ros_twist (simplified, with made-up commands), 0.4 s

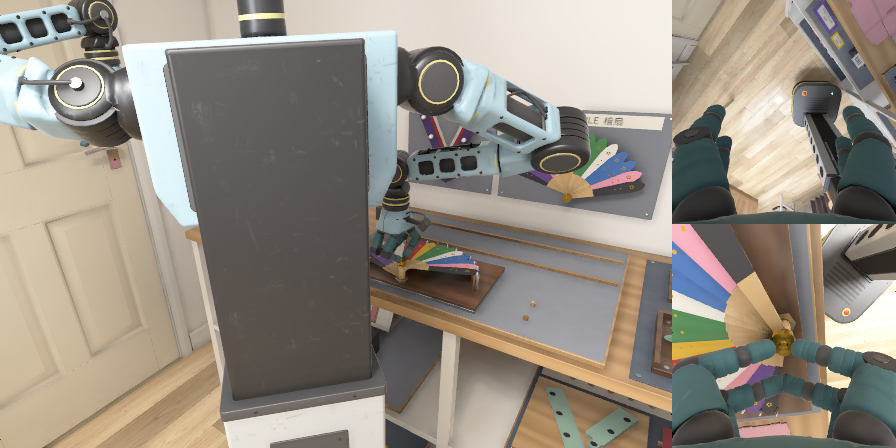R 262 -247 850, -1 0 -100, -56 83 0, 12, tips 19 -14 109, 19 14 109, -19 4 107, -19 -6 107. L 362 307 1166, 0 0 -100, 0 -100 0, 112, tips 19 66 131, 19 -66 131, -19 -66 131, -19 66 131. Base. Camera -574 8 1322, 91 -13 -40, -16 -99 -5

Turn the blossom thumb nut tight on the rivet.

right_twist: {linear: {x: -0.002, y: -0.037, z: 0.000}, angular: {x: 0.01, y: 0.00, z: -2.03}}
right_gripper: {position: 0.000}
right_thumb: {thumb_x: 0.000, thumb_y: 0.000, thumb_z: 0.000}
right_index: {index_x: 0.000, index_y: 0.000, index_z: 0.000}
right_middle: {middle_x: 0.000, middle_y: 0.000, middle_z: 0.000}
right_ring: {ring_x: 0.000, ring_y: 0.000, ring_z: 0.000}
left_twist: {linear: {x: 0.000, y: 0.000, z: 0.000}, angular: {x: 0.00, y: 0.00, z: 0.00}}
left_gripper: {position: 0.112}
left_thumb: {thumb_x: 0.000, thumb_y: 0.000, thumb_z: 0.000}
left_index: {index_x: 0.000, index_y: 0.000, index_z: 0.000}
left_middle: {middle_x: 0.000, middle_y: 0.000, middle_z: 0.000}
left_ring: {ring_x: 0.000, ring_y: 0.000, ring_z: 0.000}
cmd_vel: {linear: {x: 0.000, y: 0.000}, angular: {z: 0.000}}
